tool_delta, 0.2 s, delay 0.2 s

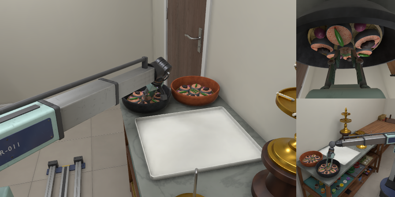R -18 593 1105, -29 85 45, -84 0 -54, 31. Base. Camera 647, -2 48 88, 100 3 0

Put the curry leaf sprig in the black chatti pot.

R501500502500500500511 B500500500
